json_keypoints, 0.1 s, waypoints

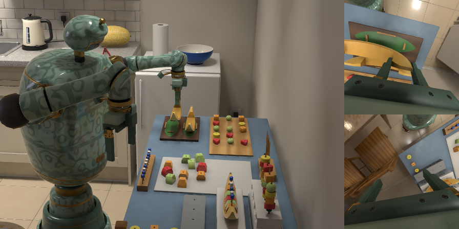R 454 -344 1130, 0 0 -100, 0 100 0, 110. L 217 616 925, 2 -1 -100, -31 95 -1, 49. Base. Camera 1086 -1415 1721, -38 85 -37, 91 41 1
{"right": {"points": [453.6, -343.6, 1249.6, 454.0, -408.7, 1129.6, 453.8, -278.7, 1129.6]}, "left": {"points": [214.7, 616.7, 1044.6, 205.7, 648.5, 924.2, 227.4, 583.1, 925.0]}, "base": [0.0, 0.0, 0.000]}

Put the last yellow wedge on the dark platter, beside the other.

{"right": {"points": [454.2, -343.8, 1249.6, 454.2, -409.0, 1129.7, 454.1, -279.0, 1129.5]}, "left": {"points": [199.7, 629.1, 1034.5, 192.0, 659.4, 914.1, 208.7, 596.7, 914.8]}, "base": [0.1, 0.0, -0.001]}
